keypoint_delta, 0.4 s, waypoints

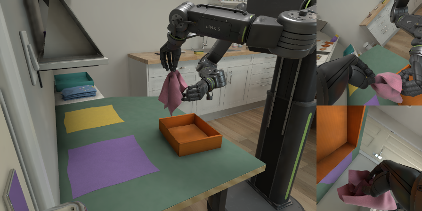R 89 264 745, -98 21 -4, 4 0 -100, 11, tips 13 22 104, 12 56 105, 5 36 63, -8 34 55, -18 33 50. L 54 148 752, 0 100 2, 34 2 -94, 0, tips 13 -30 104, 18 -39 105, 6 -40 105, -11 -38 102, -23 -40 92. Base. Camera 435, 0 37 93, 100 1 0

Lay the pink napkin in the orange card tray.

R499500500500499492499499506t500505500i501496500m500500499r499500500l500500500 L500500500t504470485i496517491m498508495r500499500l499500500 B500500500
